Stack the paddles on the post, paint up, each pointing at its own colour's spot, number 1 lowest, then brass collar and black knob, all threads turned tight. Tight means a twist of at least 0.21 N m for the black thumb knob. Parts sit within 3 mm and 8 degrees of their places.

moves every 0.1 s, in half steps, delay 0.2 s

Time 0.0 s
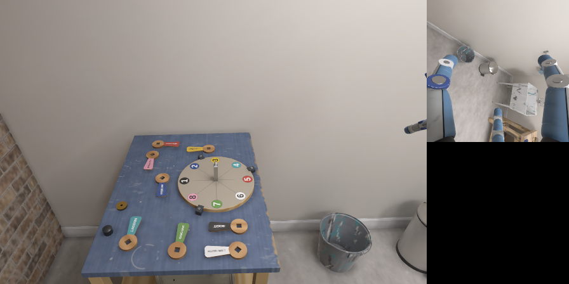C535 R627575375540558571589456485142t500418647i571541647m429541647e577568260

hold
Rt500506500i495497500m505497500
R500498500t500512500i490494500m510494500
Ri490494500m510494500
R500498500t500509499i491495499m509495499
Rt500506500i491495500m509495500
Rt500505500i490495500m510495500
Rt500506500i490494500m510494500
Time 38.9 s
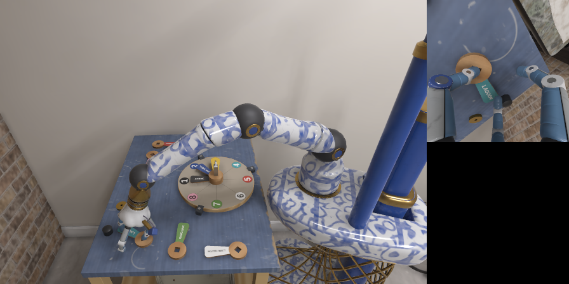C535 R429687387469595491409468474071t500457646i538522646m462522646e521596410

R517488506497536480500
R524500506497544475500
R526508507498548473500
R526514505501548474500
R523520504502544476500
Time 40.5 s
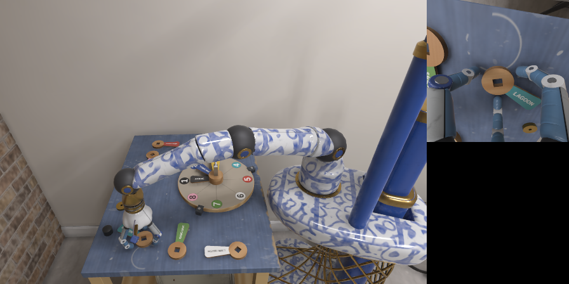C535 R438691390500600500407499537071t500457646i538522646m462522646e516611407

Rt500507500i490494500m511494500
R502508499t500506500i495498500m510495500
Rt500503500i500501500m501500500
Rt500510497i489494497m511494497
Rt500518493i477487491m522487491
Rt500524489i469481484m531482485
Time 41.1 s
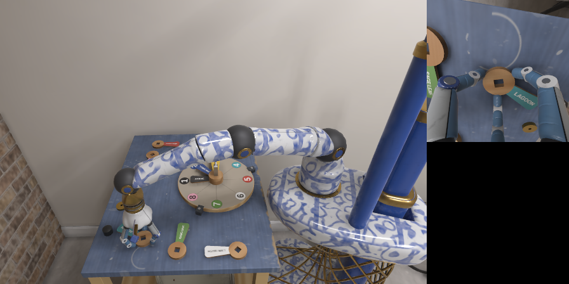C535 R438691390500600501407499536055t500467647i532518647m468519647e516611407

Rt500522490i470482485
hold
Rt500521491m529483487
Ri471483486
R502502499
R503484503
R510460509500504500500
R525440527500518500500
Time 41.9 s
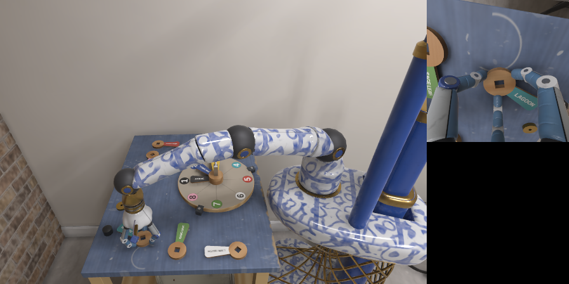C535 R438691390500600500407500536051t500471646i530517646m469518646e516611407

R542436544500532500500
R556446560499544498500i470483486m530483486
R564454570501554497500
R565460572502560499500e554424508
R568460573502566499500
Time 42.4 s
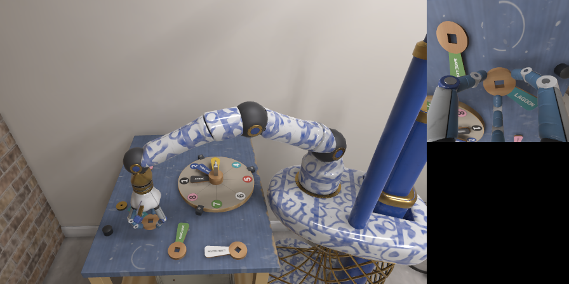C535 R447678399499600499418500557051t500470646i530517646m469518646e524591410

R568460573501568497500
R566464574501568497500
R568468575501570497500
R568472575501568497500m531484486
R569474577501568497500
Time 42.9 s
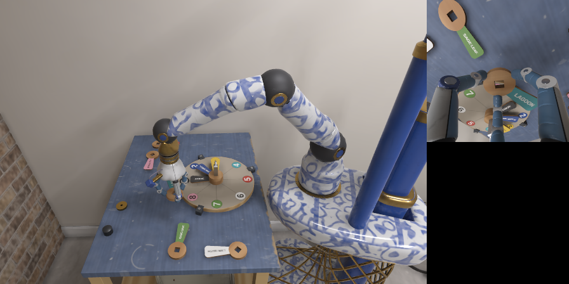C535 R465667419499600499466500594050t500470646i529518646m469518646e540572414

R569478577503566497500
R570482579503564497500
R569486577502558499500
R564492570502550499500
R558494564501542497500
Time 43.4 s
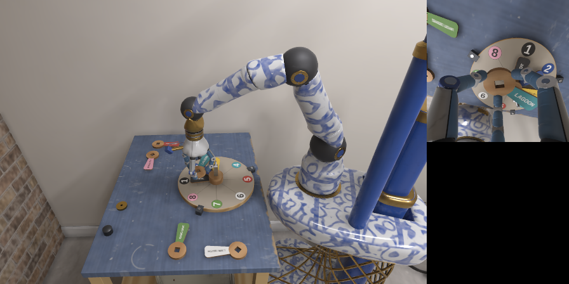C535 R484661439500600499528501596051t500471646i530518646m469518646e553561420

R542496549501526497500
R527500533501514497500
R514500516502508499500
hold
hold
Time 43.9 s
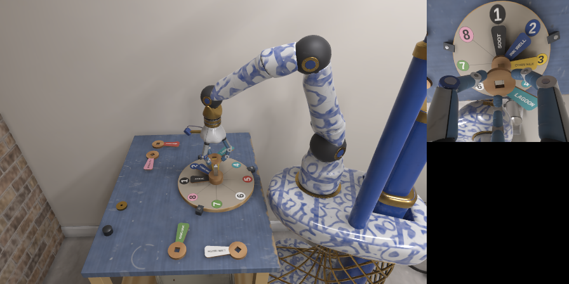C535 R498660454500600499557501582051t500471646i530518646m469518646e561557425

hold
hold
R498518501
R498538501
R498548501
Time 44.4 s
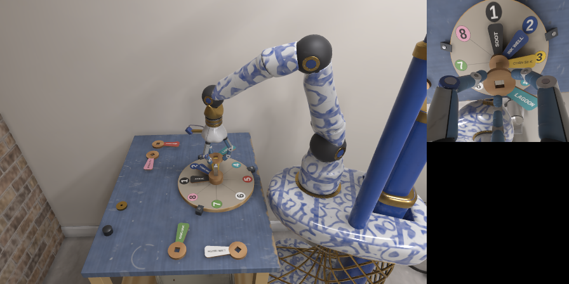C535 R498660455500600500559500581051t500471646i530518646m469518646e562556425

R501550502t500520492i470484486m531485486e465516487
R502554499500500500500
R502554499
R502542499
R502528499
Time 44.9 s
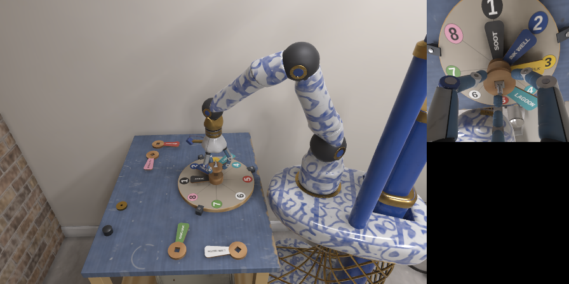C535 R498673455500600500559500581051t500471646i530518646m469518646e553560423

R500516500
R500504500
hold
hold
R500502500t500515495i476488491m524488491
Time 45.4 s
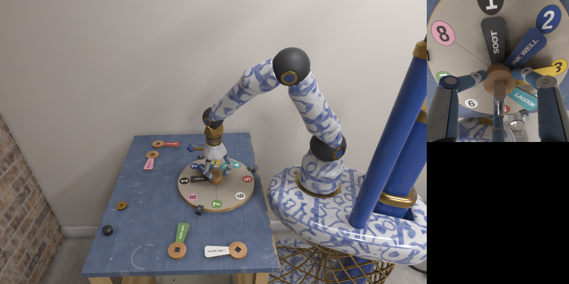C535 R498680455500600500559500581051t500471646i530518646m469518646e549563422

Rt500505498i491496498m509496498
R499500498t500499500i501500500m500500501
R499496498t500499500i501501500m499501500
R498476501500496500500t500498500i501500500m499501500
R497452503500492500500t500498500i501500500m498501499
R492428507500482500500t500493500i504502500m496502500
R482414515500472500500t500489500i506503500m494503500
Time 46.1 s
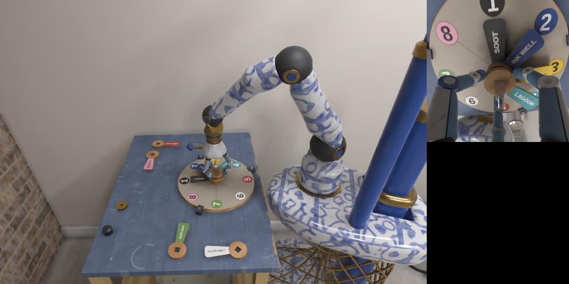C535 R498676455500600500557500582056t500468646i532519646m467520646e550562422

R465428537500468504500
R447450558502464510500m498501500
R434478569505462513500t500497501
R429496573508460516500
R430502575511460517500
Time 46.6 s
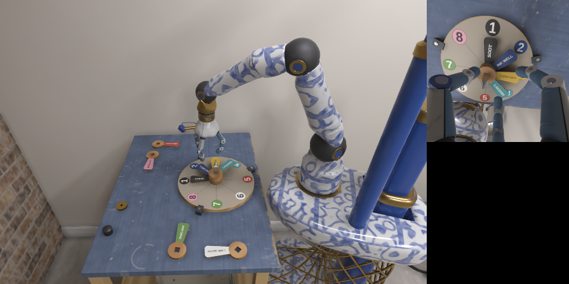C535 R488659465494600501531501595071t500457646i537522646m462522646e555559427

R428502576511458519500
R427500574514456520500
R425500575518454521500
R425500573523454521500
R424504571527454522500
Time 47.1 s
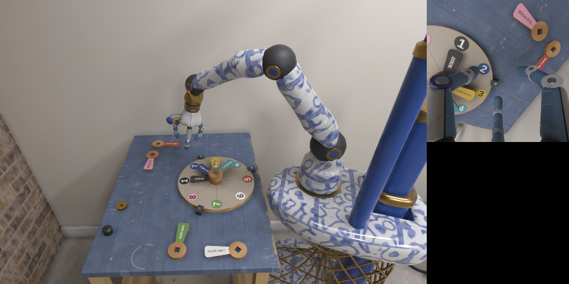C535 R468659485478597506492492599072t500456647i538522646m462522646e544565437

R423508569531456520500
R425514568532456518500
R425522568536456516500
R425530568540458517500
R429538563540462515500
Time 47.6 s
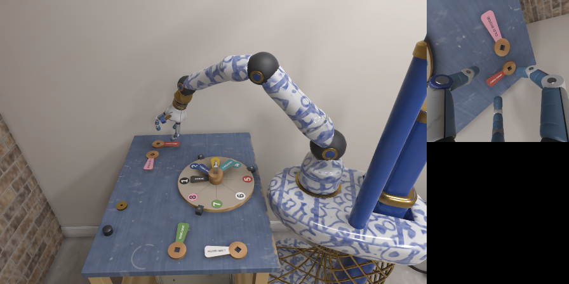C535 R447661505458589518455462581072t500456647i538522646m462522646e535574449

R432546559540464511500
R438548557538470509500
R446544550531476508500
R461534538522484507500
R476522526513492506500
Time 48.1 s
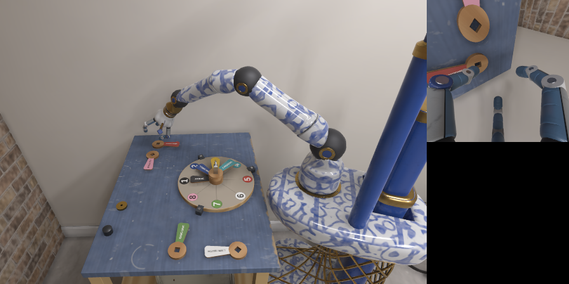C535 R428672522443576530437435544072t500456647i538522646m462522646e527589461

R488512513
R495504504503500501500
hold
hold
R501510502
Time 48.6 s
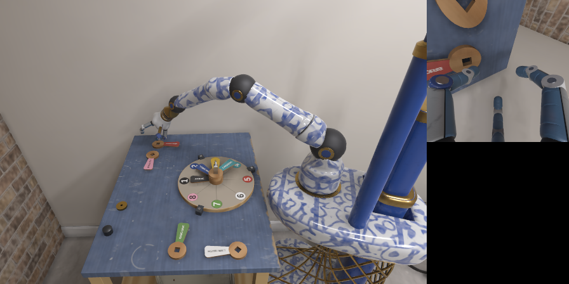C535 R423675527439572533437431534072t500456647i538522646m462522646e523597466

R501520502501500502500
R501524502
R501524502
R500520500
R498514501
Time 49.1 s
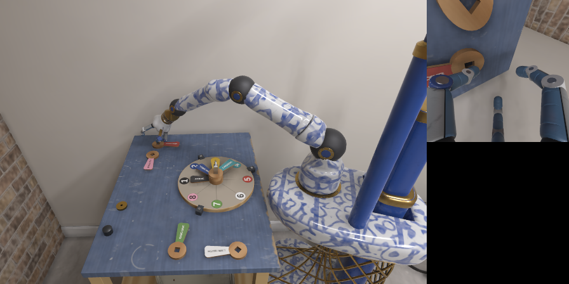C535 R423680528439572534437430534072t500456647i538522646m462522646e523599467

R500510500
R502504499
R511502494496500495500
R521502488493500488500
R532504484490500480500
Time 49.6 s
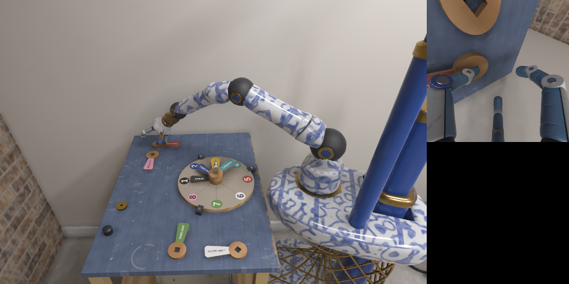C535 R423683527439572533437431534072t500456647i538522646m462522646e522601468

R539506479486500475500
R548506474483500472500e497490480
R552506472484500470500e495492481
R548506474485500471500
R543506478486500475500
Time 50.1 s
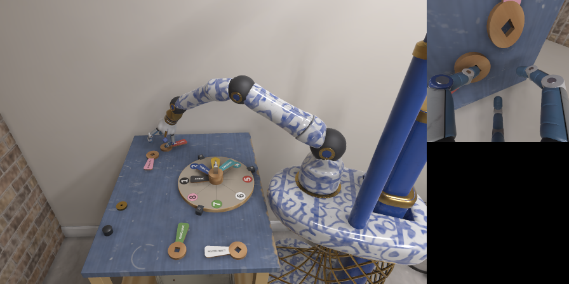C535 R434685522455586524424449541072t500456647i538522646m462522646e522597464

R532506482491500482500
R520504486493500488500
R512502493
R506502500499500496500
hold
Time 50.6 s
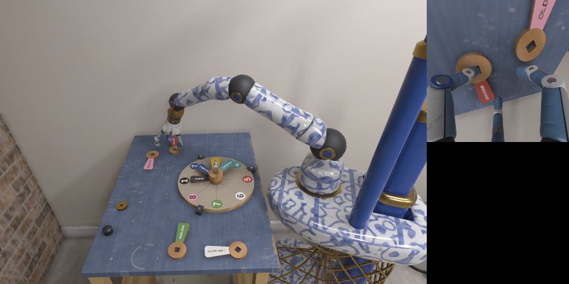C535 R443686516470594516417466545072t500456647i538522646m462522646e522596462

hold
R498484501499496498500
R500470500500488496500
R506474498505472490500
R511484494506456483500
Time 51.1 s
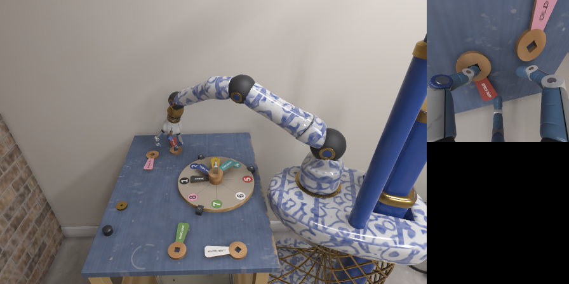C535 R443684516472595515416468543072t500456647i538522646m462522646e522596463

R514494491506448481500
R516502492504444482500
R516506492504444482500
R514508493502444482500
R514508493500442483500
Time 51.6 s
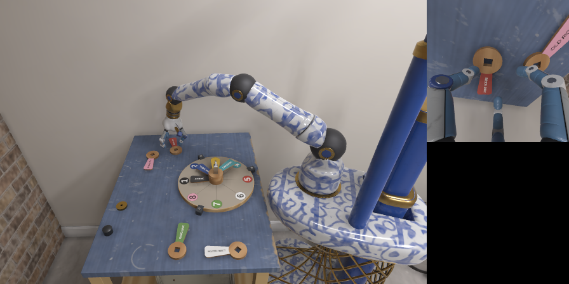C535 R447682514482598510402482500072t500456647i538522646m462522646e523596465

R514508493498444484500
R514510493498444484500
R512514493496444484500
R509522495495452487500
R506528498497464491500
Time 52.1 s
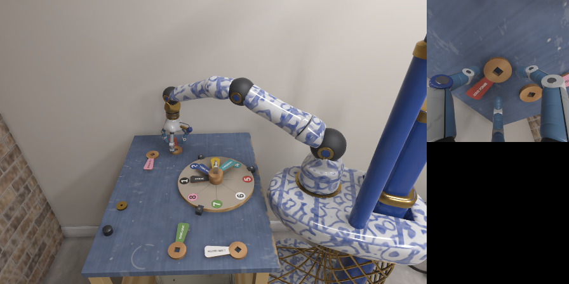C535 R452685512495600503414497449072t500456647i538522646m462522646e523602469

R504528499499482496500
R501526497
R500516500
hold
Ri500500501m500500501
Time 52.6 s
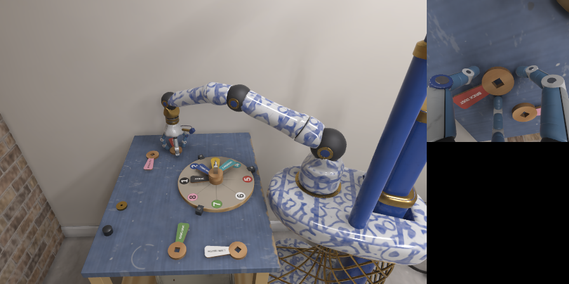C535 R453691511500600500427500431072t500456647i538522646m462522646e521609472

hold
Rt500503500i498499501m502498501
Rt500509500i493496501m507496501
Rt500512500i490494500m510494500
Rt500511500i489494500m510494500
Rt500506500i495498500m505497500
Ri499500500
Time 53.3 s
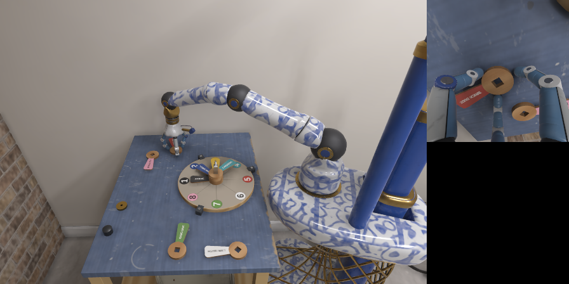C535 R452691511499600500428500431059t500465647i534519647m467519647e521609472

Rt500509497i488493496m511493496
Rt500518493i477487490m523486490
Rt500525489i469482484m531481484
Ri470483485m530482485
Rm530483486
Rt500522491i471483486
hold
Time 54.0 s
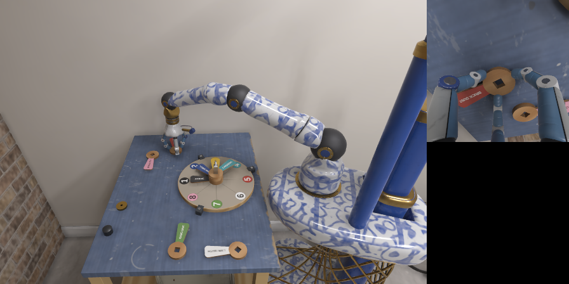C535 R453691511500600501427500431051t500469646i530517646m470517646e521609472

R501502497
R502484495
R507460491499502498500
R521440475500518500500
R535434457500538500500
R547440442499554498500
R554448433499566498500e536408435
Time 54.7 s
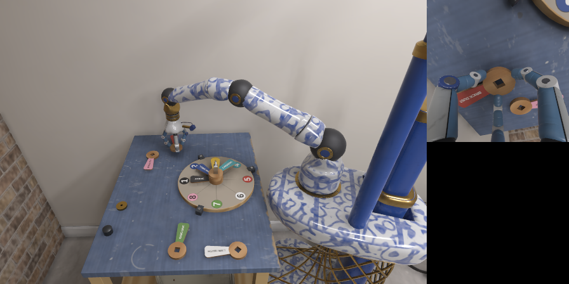C535 R455684509500600500424500435051t500469646i530517646m470518646e523601469

R559454429499572498500
R561454428499576498500
R559458429499578498500
R560462426499582498500
R562466426499580498500
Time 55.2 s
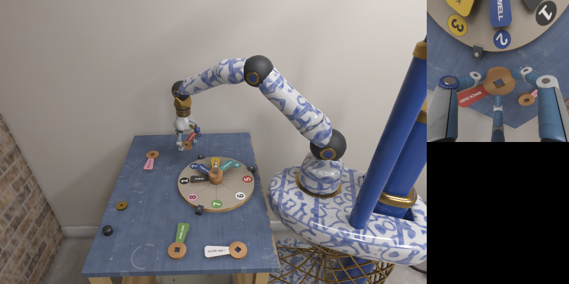C535 R469670491499600500400499491051t500469646i530517646m470518646e534576453

R562470426499578498500
R563476423499574496500
R563482423499570496500
R560488431499560498500
R550492441499548498500
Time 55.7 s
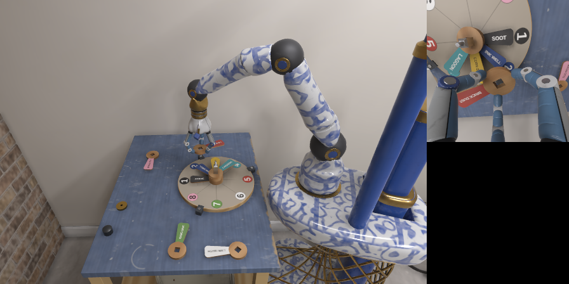C535 R486662470499600500421499561051t500469646i530517646m470518646e551561438

R538496454499532498500i470484486
R524498468499518498500
R513500484499508498500
hold
hold
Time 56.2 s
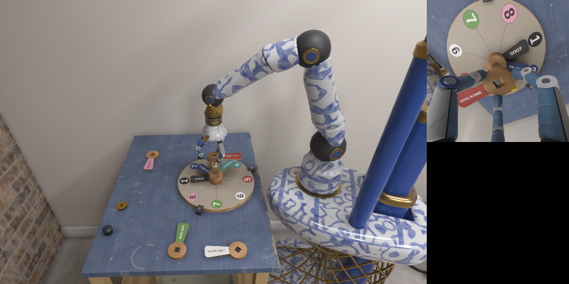C535 R498660456499600500450500587051t500469646i530517646m470517646e564555433

hold
R502516499500498500500
R502534499
R502544499500498500500
R502546499m530484486
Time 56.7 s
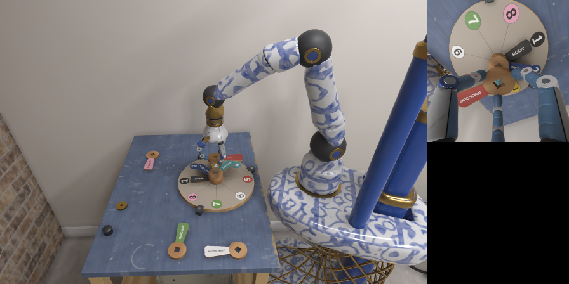C535 R499661455500600500451500587051t500469646i530517646m470517646e564555432

R500546500
R500546500
R502538499
R502526499
R502514499
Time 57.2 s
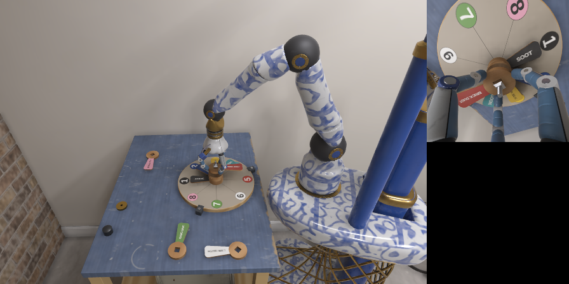C535 R499674455500600500450500587051t500470646i530517646m470518646e556558432

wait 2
R500502500t500511496i484491495m516491495
Rt500499500i499500500m500499500
Ri501500500m499500500
R500498500t500499500i501501500m499501500
R500478500500498500500t500498500i501501500m499501500
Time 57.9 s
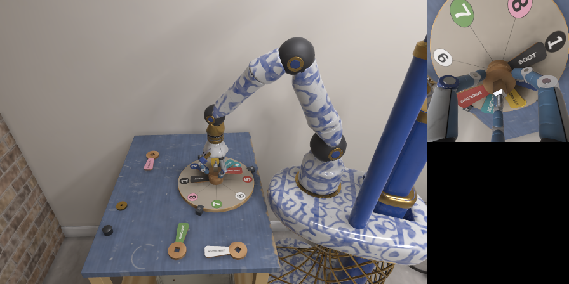C535 R499678455500600500450500586053t500468646i531518646m469518646e554559432

R499452498500494500500t500498500i501501500m498501500
R503428490500488500500t500489500i507504500m493504500
R505420479500482500500i506503500m493503500
R511438449500476504500i504502500m496502500
R518464421500472506500
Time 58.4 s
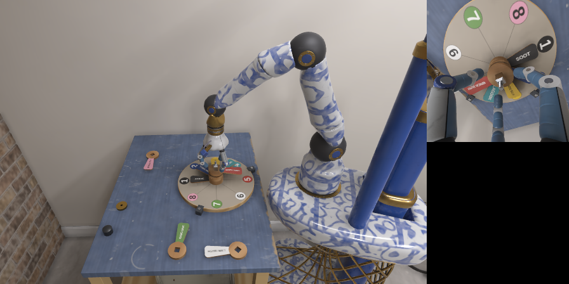C535 R500666454499600500444499583064t500461646i535520646m465521646e561556432

R521486407501472508500t500499501m500500501
R522500400500470511500
R523508402498468511500
R523510402496468512500
R523514402496468512500
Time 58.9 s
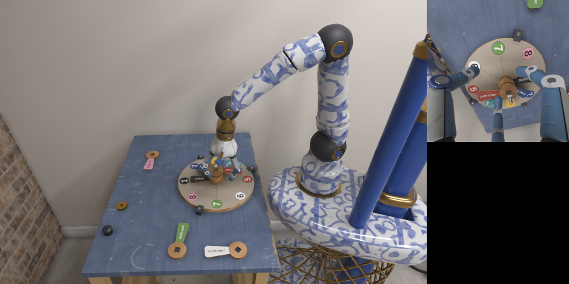C535 R504660430491600500424493565072t500456647i538522646m462522647e576552431

R524520404496466512500
R523528406493468511500
R523534406493468511500
R522540409493470511500
R521544413493474509500
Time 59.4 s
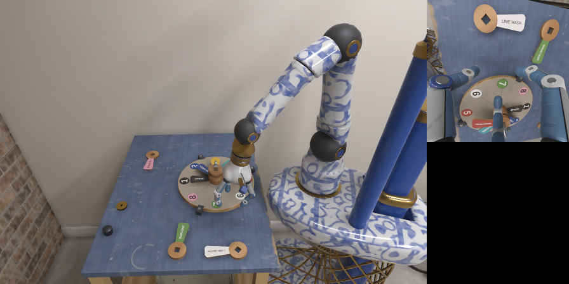C535 R510666403481598493409485539072t500456647i538522646m462522647e581551429

R518544421493476509500
R515542431494480507500
R513532448495488504500
R509520467495494504500
R504510483
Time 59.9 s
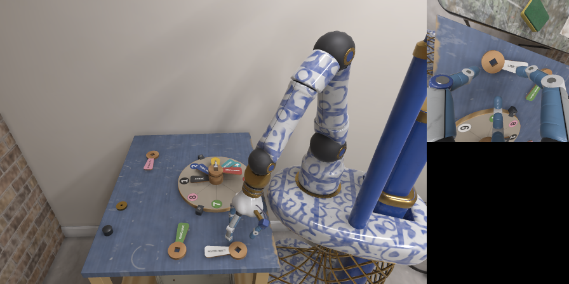C535 R515677382476596484404479519072t500456647i538522646m462522647e573553421

hold
hold
hold
R497512499505502492500
R494524496512502481500e468516467
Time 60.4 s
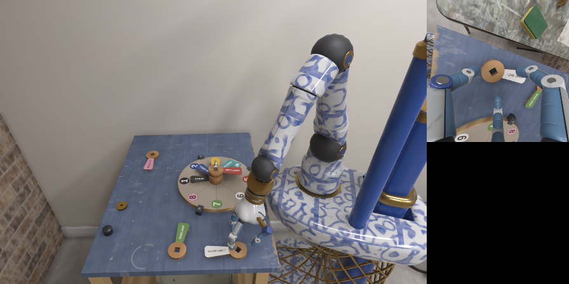C535 R516679378475595482404478518072t500456647i538522646m462522647e571554418

R492530495518504474500
R493532494521506471500
R494534496517504477500
R495536498511502483500
R497530499505502492500
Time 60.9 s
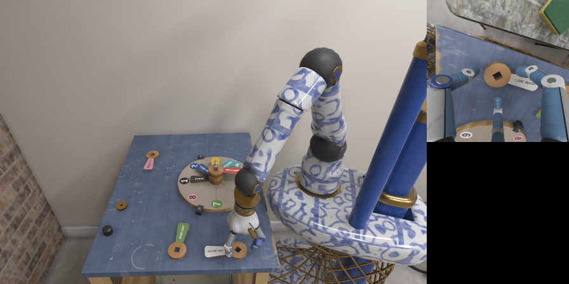C535 R515686378494600496402495519072t500456647i538522646m462522647e563559409

R500522500
R500512500500500500500
hold
Ri500500501
hold
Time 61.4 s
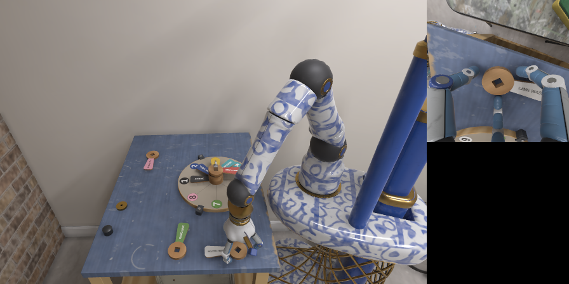C535 R514691378500600500402500520072t500456647i538522646m462522646e556564404

Rt500503500i498499501m502498501
Rt500509500i493496501m507496501
Rt500512499i490494500m510494500
Rt500508500i489494500m511494500
Rt500506500i495498500
Ri495498500m505497500
Rt500505498i493497498m507496498
